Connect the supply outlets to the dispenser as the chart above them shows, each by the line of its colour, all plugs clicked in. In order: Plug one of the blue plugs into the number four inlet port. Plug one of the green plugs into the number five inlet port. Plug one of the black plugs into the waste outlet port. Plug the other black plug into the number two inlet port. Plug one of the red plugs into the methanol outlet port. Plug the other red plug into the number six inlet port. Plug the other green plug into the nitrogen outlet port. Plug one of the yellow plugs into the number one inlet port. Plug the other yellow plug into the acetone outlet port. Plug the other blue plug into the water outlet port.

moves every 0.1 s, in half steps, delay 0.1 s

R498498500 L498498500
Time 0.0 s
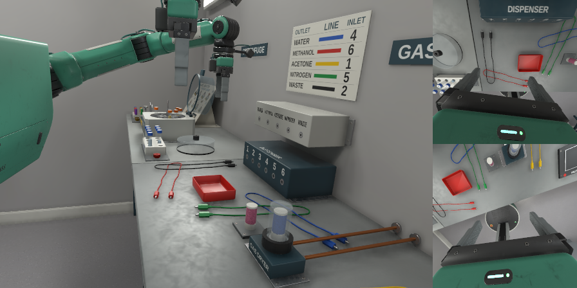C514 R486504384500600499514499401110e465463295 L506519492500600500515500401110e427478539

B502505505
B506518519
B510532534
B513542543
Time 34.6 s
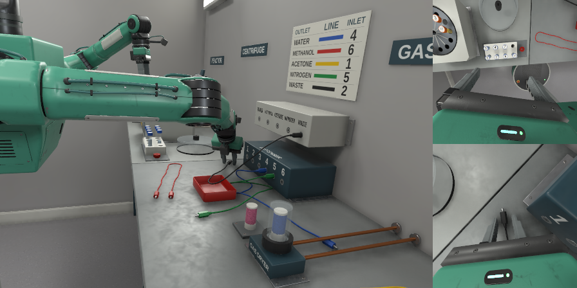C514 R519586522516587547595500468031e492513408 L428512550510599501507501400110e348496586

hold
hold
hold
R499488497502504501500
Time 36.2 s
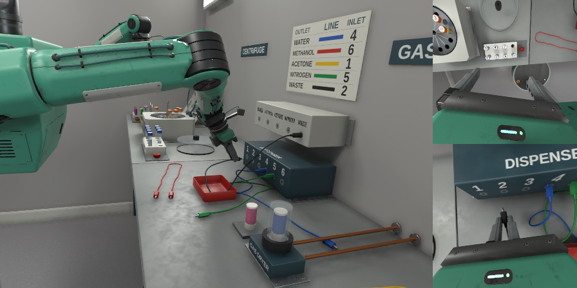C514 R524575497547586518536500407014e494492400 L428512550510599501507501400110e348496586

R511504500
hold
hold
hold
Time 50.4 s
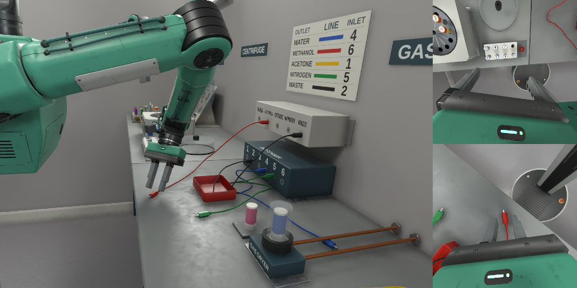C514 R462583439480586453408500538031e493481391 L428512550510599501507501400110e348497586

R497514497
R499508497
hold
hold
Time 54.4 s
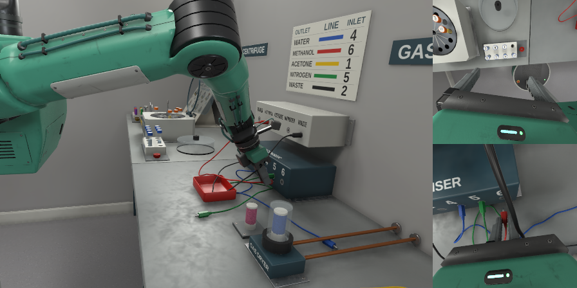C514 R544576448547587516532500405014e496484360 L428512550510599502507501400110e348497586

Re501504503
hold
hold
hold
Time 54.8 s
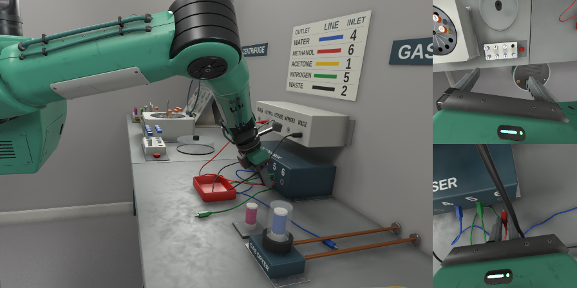C514 R544577448547587516532500405014e496485360 L428512550510599501507501400110e348497586

R510496502
R523494507
R523496507
R518498503
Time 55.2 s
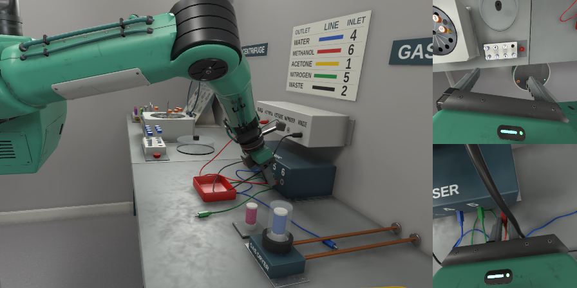C514 R547576449547587516532500405014e497485361 L428512550510599501507501400110e348497586

R518498503
R518496503
R522496505
R524498504
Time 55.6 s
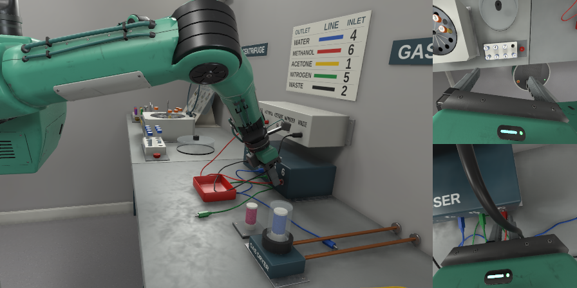C514 R551576451546587516532500405013e497487363 L428512550510599501507501400110e348497586

R519498501
hold
R507498499
R500498496
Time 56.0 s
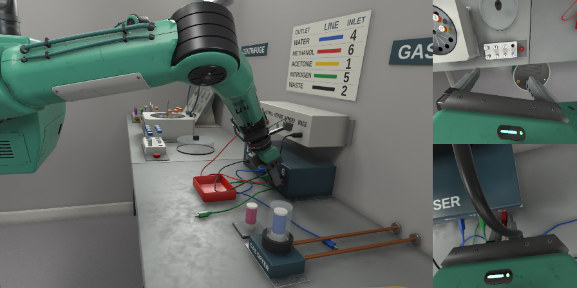C514 R551576451545588515532500405013e497488364 L428512550510599501507501400110e348497586

R497498497
R497496497
hold
hold
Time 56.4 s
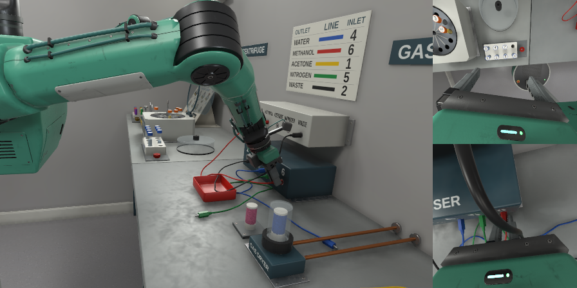C514 R551577451547587516532500405013e497487363 L429512550510599501507501400110e348497586

R497496497501500498518
hold
hold
hold
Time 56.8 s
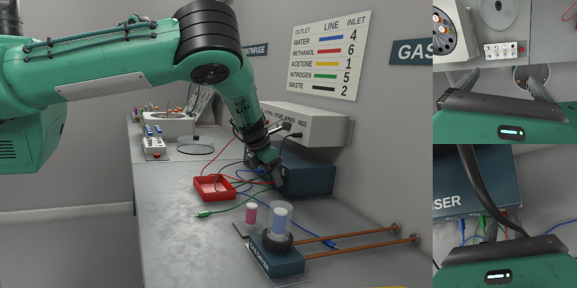C514 R551576451547587516532500405031e497487363 L428512550510599501507501400110e348497586

R496496498
R482476508
R464454524
R445460555
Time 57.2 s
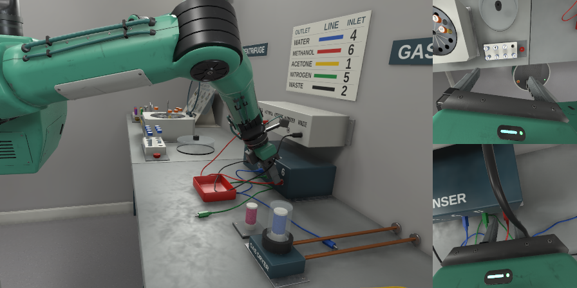C514 R548573452547587516532500405031e497485363 L429512550510599501507501400110e348497586

R426480578e497482570
R413494552
R407500511500506500500
R432500480500522500500
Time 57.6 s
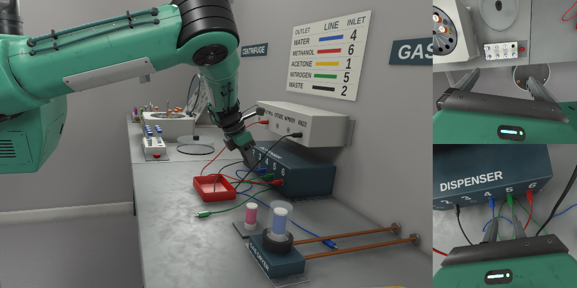C514 R532569464548587515531500405031e495480372 L428512550510599501507501400110e348497586

R465500470499538502500
R479500467498550504500
R481500464500558504500
R479500461501562503500e497496523
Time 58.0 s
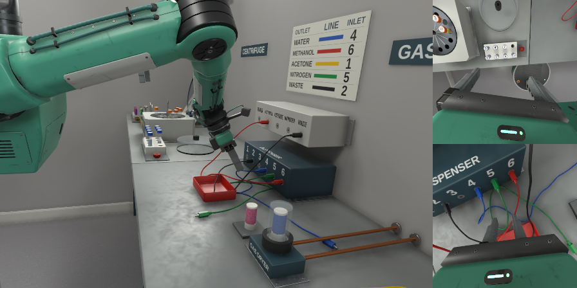C514 R523569458549587500500500400031e495477375 L428512550510599501507501400110e348497586

R478500458501562503500e497496523
R481500457501560503500
R481502457499560502500
R478502458499562502500
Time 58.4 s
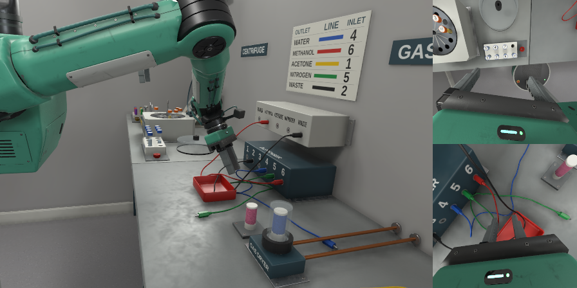C514 R519569449542588479454500411031e494477378 L428512550510599501507501400110e348496586

R478502460501562503500
R479500461503560503500
R480500459502560501500
R480500459502560501500e503508493
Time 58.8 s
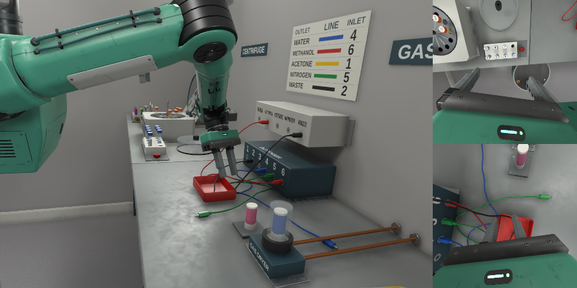C514 R515570441527589463419500442031e495478378 L428512550510599501507501400110e348496586

R479502461502560501500e503506488
R481500464502562501500e503508482
R479502463504562502500e504510476
R481502464504560502500
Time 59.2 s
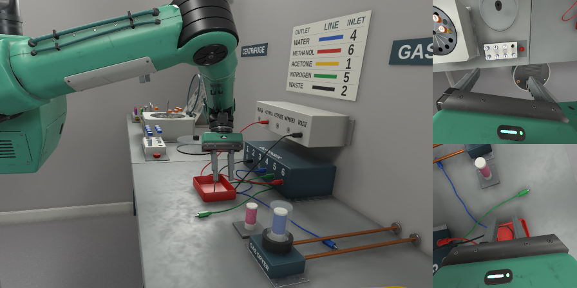C514 R510570433507590456401500486031e495479375 L428512550510599501507501400110e348497586

R481500464502560501500
R480502465503560499500
R479502467503560499500
R481502468503560499500
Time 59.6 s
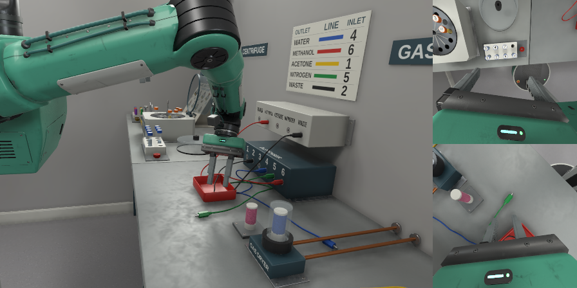C514 R506571425487591460405501532031e496481366 L428512550510599501507501400110e348497586

R483502469503560499500
R482502466503562499500e494500452
R483504469501560498500
R484504472501556498500
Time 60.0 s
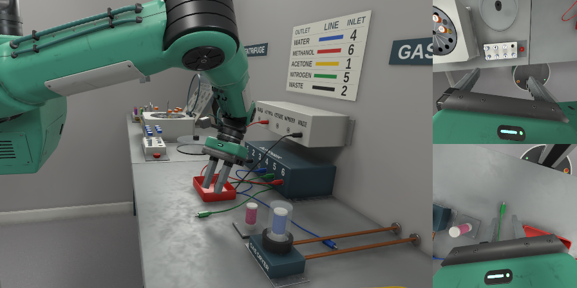C514 R502572419472591471430501572031e495482355 L428512550510599501507501400110e348497586

R487506475503550499500
R489510480502534501500
R492512484500520500500e499518476
R498508490e502518486
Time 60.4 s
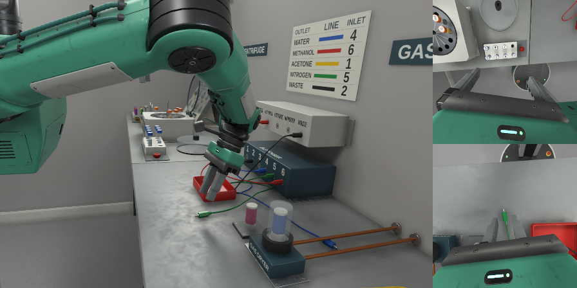C514 R499574414464592482457500590031e493483344 L428512550510599501507501400110e348497586

R500502496500502500500e502508496
hold
hold
hold
R499528502500496500500
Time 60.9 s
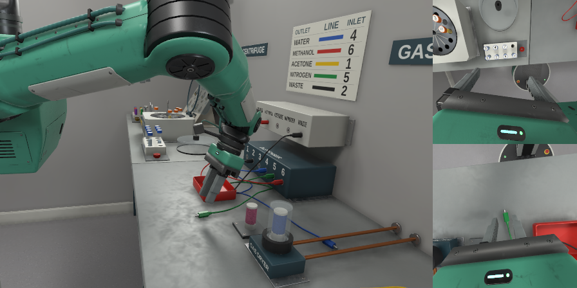C514 R499575413464592483459501591031e493484342 L428512550510599501507501400110e348497586

R503556503500494500500
R504548502
R500526500501498498500
R498516499
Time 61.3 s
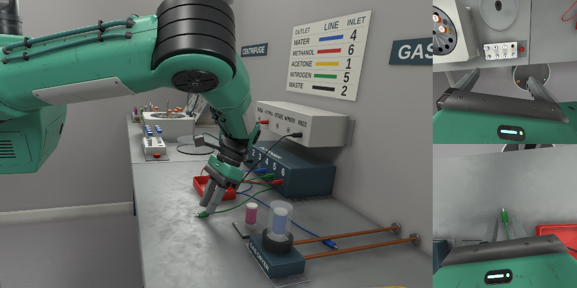C514 R500584414464592482457501590031e495489345 L428512550510599501507501400110e348497586

R497514497
R499508497
hold
hold
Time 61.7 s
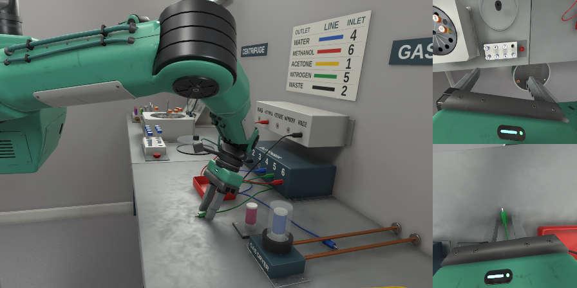C514 R500586414465592482456501590031e495491346 L428512550510599501507501400110e348497586

R499500497500500500468
hold
hold
hold
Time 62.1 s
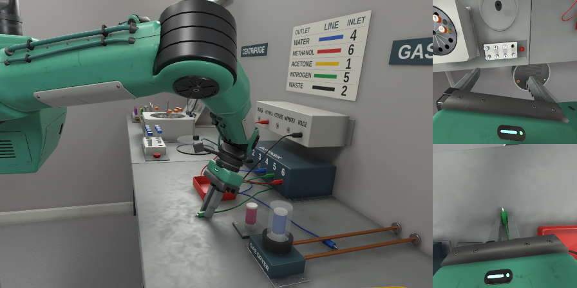C514 R500586414465592482456501590014e495491346 L428512550510599501507501400110e348497586

hold
hold
R499482497
R499450497
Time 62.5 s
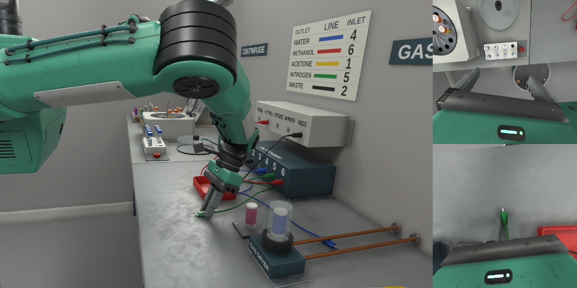C514 R500586414465592482456501590013e495491346 L428512550510599501507501400110e348497586

R500416500
R499392502e483448489
R508390516e486446507
R523400542e495458537
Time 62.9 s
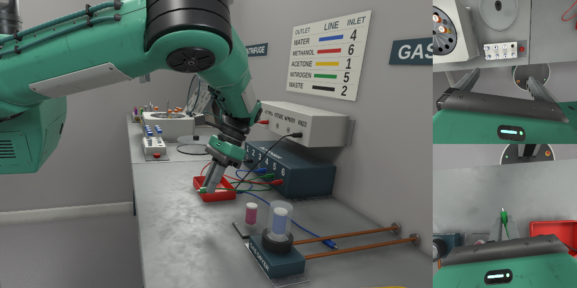C514 R501567415465592482456501590013e493482343 L428512550510599502507501400110e348497586

R530424554499492502500e505474556
R526452546500482500500
R522472535500470500500
R520482526500456500500
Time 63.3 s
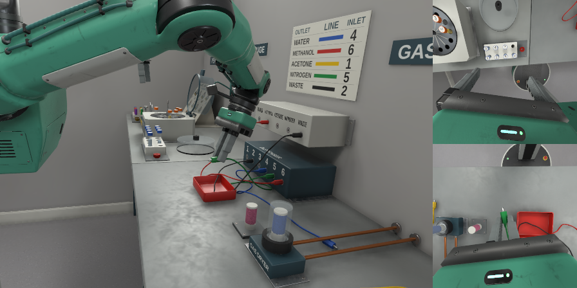C514 R507552426467592479448501585013e492475352 L428512550510599501507501400110e348496586

R517486520500446500500
R519486521501442498500
R520486524501442498500e501496548
R520486524500442500500e499494545
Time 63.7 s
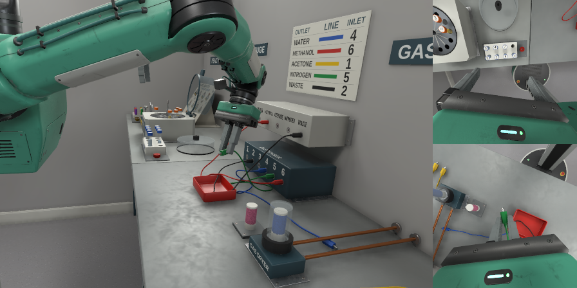C514 R512549431478592467418501557013e494475363 L428512550510599501507501400110e348497586

R520486524500440500500e499496543
R521488526502442501500e500498537
R521488526502442501500
R522488525501442498500
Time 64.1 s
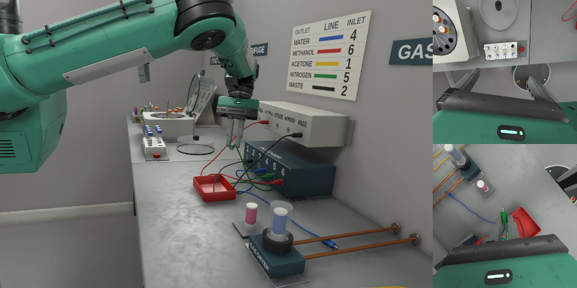C514 R517546438494592461401500515013e493474371 L428512550510599501507501400110e348496586

R521486526501442498500
R523486527500442500500
R523488527500442500500
R523488527501440498500
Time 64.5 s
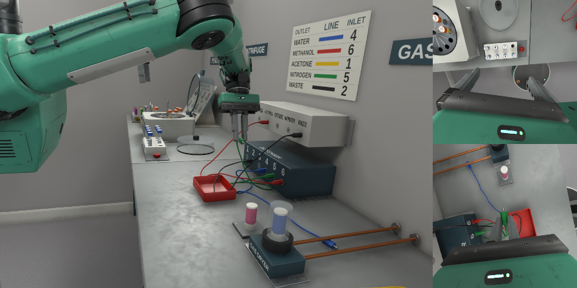C514 R522544444512592462405500470013e493473376 L428512550510599501507501400110e348496586

R525488528503442499500e496494509
R525488528502442501500
R528490527500442500500
R528490527500442500500
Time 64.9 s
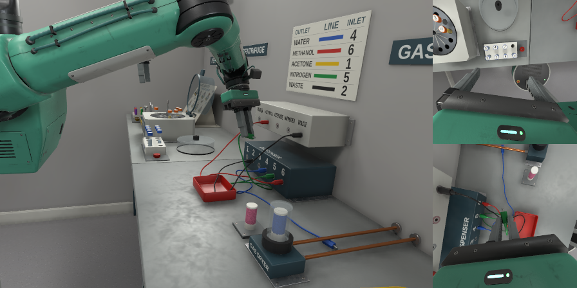C514 R528541451527592471428499431013e492472378 L428512550510599501507501400110e348497586

R528492527500442500500
R529492525501440498500
R529492525503440499500
R527494522502442501500
